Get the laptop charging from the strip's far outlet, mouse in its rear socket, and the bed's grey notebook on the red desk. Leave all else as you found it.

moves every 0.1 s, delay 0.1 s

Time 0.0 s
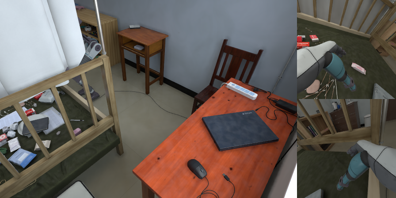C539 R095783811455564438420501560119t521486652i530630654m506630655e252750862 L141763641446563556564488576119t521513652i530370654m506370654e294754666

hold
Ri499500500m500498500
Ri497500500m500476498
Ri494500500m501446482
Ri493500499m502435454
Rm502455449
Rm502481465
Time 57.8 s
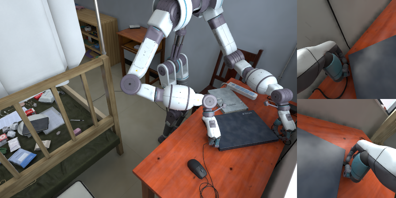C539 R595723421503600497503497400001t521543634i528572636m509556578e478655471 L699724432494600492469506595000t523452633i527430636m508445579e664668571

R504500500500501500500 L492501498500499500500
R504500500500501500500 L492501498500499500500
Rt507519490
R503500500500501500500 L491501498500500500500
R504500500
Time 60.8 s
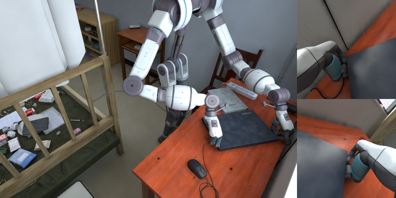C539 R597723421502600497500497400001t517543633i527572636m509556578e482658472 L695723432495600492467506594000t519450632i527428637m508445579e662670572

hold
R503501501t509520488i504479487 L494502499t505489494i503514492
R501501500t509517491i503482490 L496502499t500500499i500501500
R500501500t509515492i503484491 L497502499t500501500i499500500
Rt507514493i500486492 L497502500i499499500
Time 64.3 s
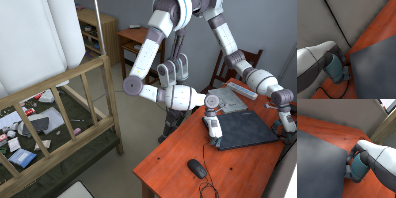C539 R597723421503600497500497400002t519542633i527571636m509556578e481657472 L700725432500600500465500594009t524463633i526421635m508446593e664667567

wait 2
Rt503510495 L500501500
Li499499501
L500502500
L500503500
hold
L500503500
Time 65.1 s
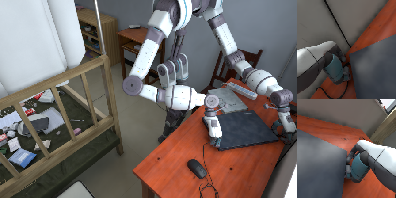C539 R597723422503600497500497400002t519541633i527571636m509556578e481657472 L700725432501600500465500594010t524464633i526421635m508446593e663667568

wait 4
L500502500
Lt500498500i500501501
Lt500495500i500504500
Rt502510495 Li501505500
Li501505500
Lt500498500i501505500
Lt500498500i500505500
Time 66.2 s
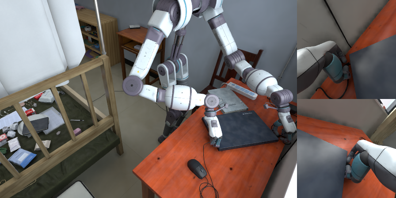C539 R597723421503600498500497400002t519541633i527571636m509556578e481657472 L700725432501600500465500594003t524459633i527425635m508446593e663667567

Lt500497500i500505500
Lt500496500i500505500
Lt500496500i501505500
Lt500501500i501505500
Lt500499499i500503499
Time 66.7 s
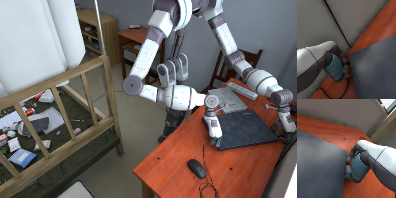C539 R597723421503600497500497400002t519541633i527571636m509556578e481657472 L700725432501600500465500594000t524455634i527430636m508446593e663667567

Lt501496498i501504498m500500497
Lm500500496
Lm500500496
Lt500497499m500500497
hold
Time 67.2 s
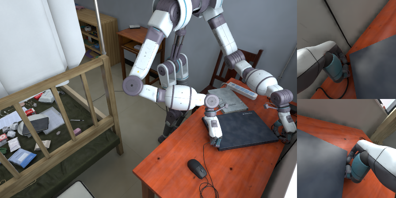C539 R597723421503600497500497400002t519541633i527571636m509556578e481658472 L700725432501600500465500594000t524454633i528431636m509446588e663667567

hold
L502498500499503500500
L504497501498507501500
L506497501497511501500
L505499501495513501500
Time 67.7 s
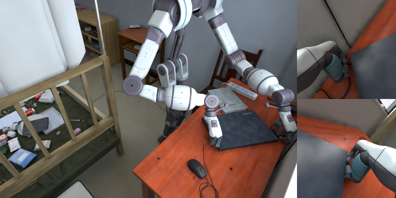C539 R597723421503600497500497400002t519541633i527571636m509556578e481658472 L701724432500600497474503596000t524454633i528431636m509446587e666666569

L503500500496510501500
hold
hold
hold
hold
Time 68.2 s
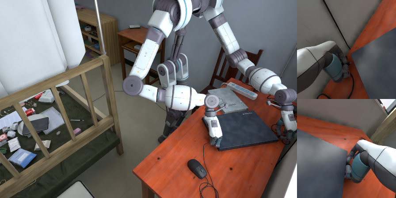C539 R597723421503600497500497400002t519541633i527571636m509556578e481658472 L702724432499600494482506598000t524454633i528431636m509446587e668665570

hold
L499501500500499501500i500504498
L498501500
L498501500500499500500
hold
Lt501496498i501504498
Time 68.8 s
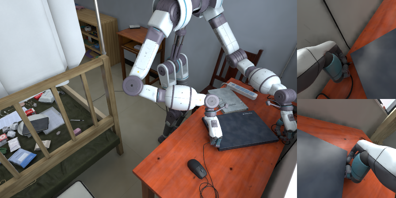C539 R597723421503600497500497400002t519541633i527571636m509556578e481658472 L701724432498600494481506598000t524454633i527431636m509446587e668665570

hold
Lt501495498i501505497m500500499
L498500500
L496500500t501494498i501506497m500500498
L495500499
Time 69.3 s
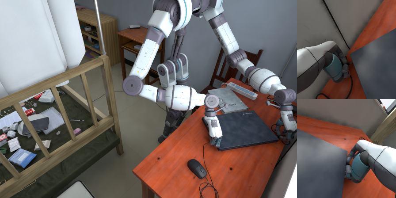C539 R597723421503600497500497400002t519541633i527571636m509556578e481658472 L701724432498600494481506598000t524454633i527431635m509446586e667666570

L496500499t501493497i501508496m500500498
L497500499
L497501500t501492496i502509495m500500498
L497501500
L497500500t502491496i502510495
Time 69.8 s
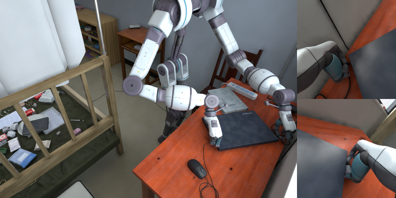C539 R597723421503600497500497400002t519541633i527571636m509556578e481657472 L699724432498600494481506598000t524454633i527431636m509445583e667666570

hold
Lt502490495i502511494m500499498
hold
Lt502488495i502512493
hold
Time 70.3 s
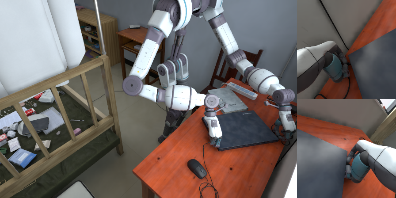C539 R597723421503600497500497400002t519541633i527571636m509556578e481657472 L699724432498600494481506598000t523453633i527431636m509445581e667666570

Lt503488494i503513492m500500498
L500501500
hold
Lt502487494i500514492m500500499
hold
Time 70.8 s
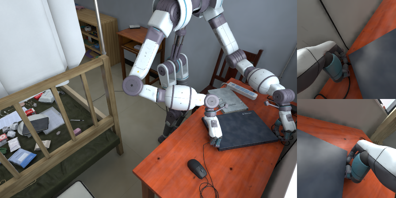C539 R597723421503600497500497400002t519541633i527571636m509556578e481657472 L699724432498600494481506598000t524453633i531432636m509445579e667666570

hold
hold
L500500500
L499500500
L499501500
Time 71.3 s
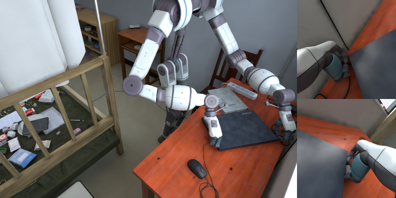C539 R597723421503600497500497400002t519541633i527571636m509556578e481657472 L699724432498600494481506598000t524453634i532432636m509445579e667666570

Lt503487492
hold
L499501500
hold
hold
L499501500
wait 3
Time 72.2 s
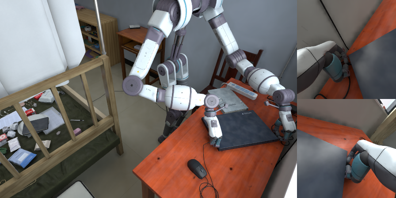C539 R597723421503600497500497400002t519541633i527571636m509556578e481657472 L699724432498600494481506598000t524453633i532432636m509445579e667666570

L499501500500498500500
L499500501500494500500
L498500502500491500500
L498500503500490500500t504486492
L498499503500490500500
L498499502500490499500
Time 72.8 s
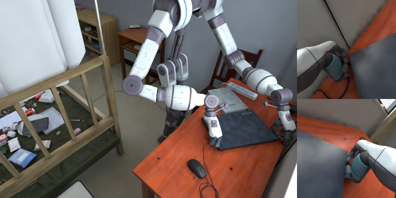C539 R597723421503600497500497400002t519541633i527571636m509556578e481657472 L699724433499600494468506595000t525453633i532432636m509445579e663669572

L498498502500490499500
L497499502500490500500
L498498501500492500500
hold
hold
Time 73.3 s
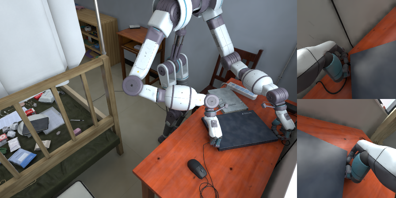C539 R597723421503600497500497400002t519541633i527571636m509556578e481657472 L699724434500600494453506588000t524453634i532432636m509445579e659672572

hold
R502501500t507516493i503486492 L497499500500499499500t505483490i498516490
R504500500t507518492i503485491 L495499500500497497500t506482489i499517489
R505500501t507519491i503483490 L494499500500496496500
R505501501 L494499499501497496500i502516490
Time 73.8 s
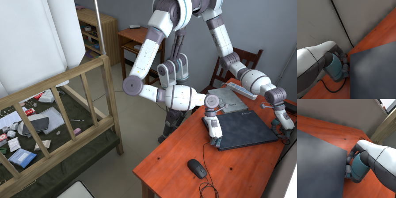C539 R597723421503600497500497400001t519542634i528572636m509556578e481658472 L699723434504600494450507587000t524453633i527432636m509445579e657673572

R506501501 L494500498501497497500i503515491
L494501497500497498500
R507500501 L494501498500497500500
Li502516490
R507500502500500500500 L494501497500499500500
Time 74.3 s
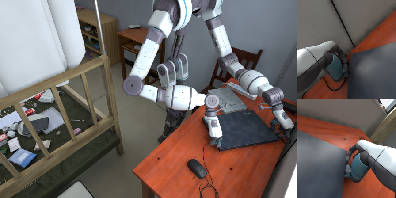C539 R597723421503600497499497400001t521542634i531571636m509556578e482658472 L699723435507600495446508584000t524452633i529431636m509445579e655674572

R506500502500500499500
R506499502 L493501498500500501500
hold
R506499502500500500500 Lt503484491i503517489
hold
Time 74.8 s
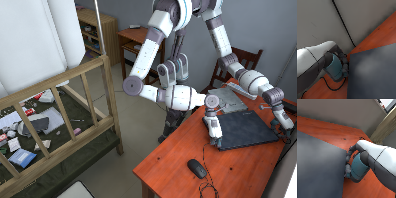C539 R597723421504600498498498400001t521543634i531571636m509556578e481658472 L699723435506600495445507583000t523452633i527431636m509445579e654674572

hold
R506499502499500499500 L494501498499501501500
hold
hold
R506499501
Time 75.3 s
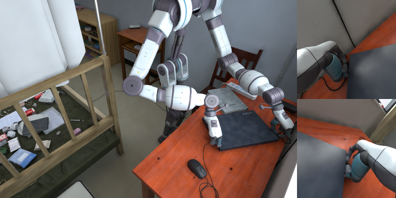C539 R597723421505600497498497400001t521543634i531571636m509556578e481658473 L699723435505600494446508583000t522452633i527431636m509445579e655674572

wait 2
L493501498500502500500
R507499501 L493501498500504501500
L493502497500506502500
L494503497500507502500
L494503496500508502500
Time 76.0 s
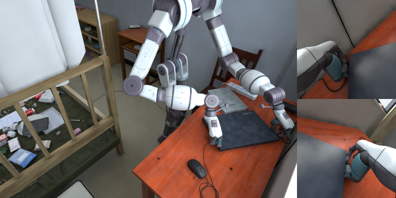C539 R597723421505600497498497400001t521543634i532571636m509556578e481658473 L699723434503600494451507587000t522452633i527431636m509445579e657673572

R507500502 L493503496500508502500
L493503496500508502500
L493503497499507502500
L494503497499506502500
L493503498
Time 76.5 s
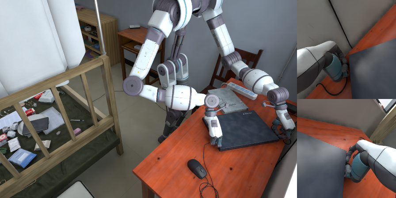C539 R598723421505600497498497400001t521543634i532571636m509556578e481659473 L699723433499600493461506592000t522452633i527431636m509445579e661671572

R507500501
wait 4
R507500502
hold
hold
hold
Rt506521488i499481488 Lt505482489i504520487
Rt507524486i500478485 Lt506478486i505524484
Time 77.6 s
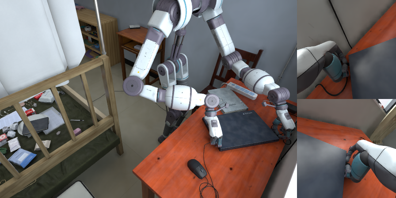C539 R598723421505600497498497400001t520543634i531571636m509556578e482659473 L699723434498600493462506592000t522452633i527431636m509445579e661671573

Rt507525485i501477484
R506500501t509525485 Lt506477485i505525483
L492501498
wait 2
R506500501 L491501497
R507500501 L490501497
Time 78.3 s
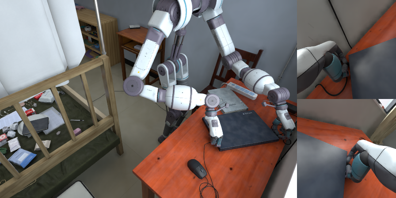C539 R598723421505600497499497400001t518543634i527572636m509556578e482659473 L699723434499600493462506592000t521451633i527431636m509445579e661671572

R508500501 L489501497
R509500502 L488500497
hold
R509500502
hold
R509500502 L488500497
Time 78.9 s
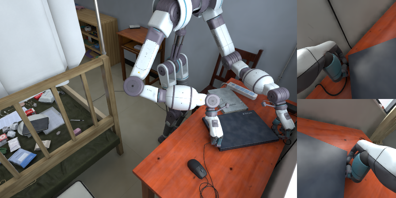C539 R599723421505600496498497400001t517543634i527572636m509556578e482659473 L698723434499600493461506592000t519451633i527431636m509445579e661671573

hold
hold
R509500503
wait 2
R510501503 L488500496
R511501503 L486500496500499500500
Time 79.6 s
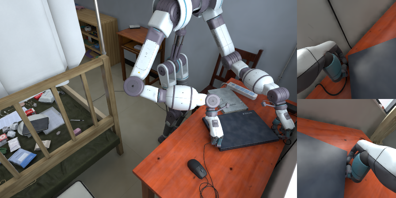C539 R599723421505600496498496400001t517543634i527572636m509556578e483659473 L698723434499600493461506592000t519451633i527431637m509445579e661671573

R511500503501500500500 L486500495500498500500
R511500503 L486500495500497500500
L486500496500498500500
R512501503 L486500496500498500500
L485500496
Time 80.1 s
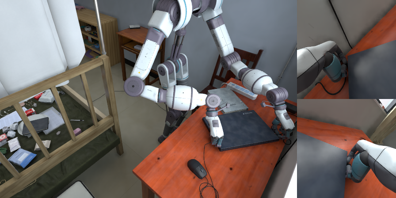C539 R599723421505600497498497400001t517543634i527572636m509556578e483659473 L698723434499600493457506590000t516450632i527430637m509445579e659672572

L485501496500500500500
L485501496500500500500
hold
hold
R512500503 L485500495
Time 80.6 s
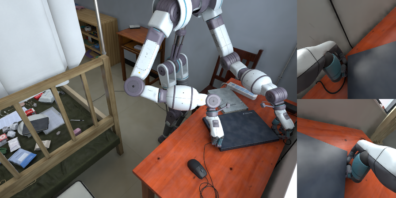C539 R600723421505600497498497400001t516543634i527572636m509556578e483659473 L698723434499600493454506589000t515450632i527430637m509445579e658672572

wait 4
R507500503 L489500496t510483489i504522486
R503500502t510522487i504479486 L493500497t504493497i502509496
R502500502t510518490i504481489 L494500498t500501500i499500500
R503500501t509516491i503484490 Li499499500
Rt509515492i503485491 L497497499t500501500
